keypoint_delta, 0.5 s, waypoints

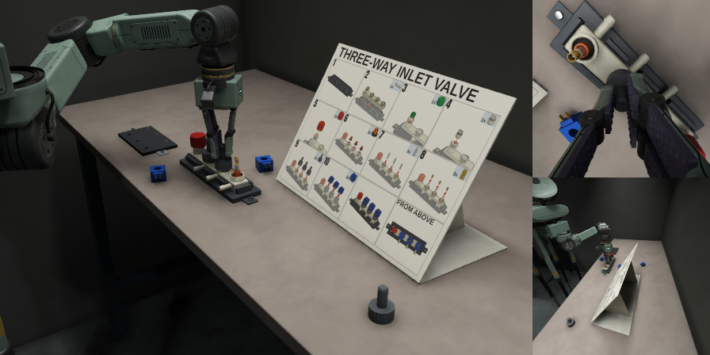R -100 459 1096, 0 100 0, -98 0 21, 12. Base. Camera 1391, -1 44 90, 100 2 0

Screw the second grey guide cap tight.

R500501500473500486525500512 B500500500
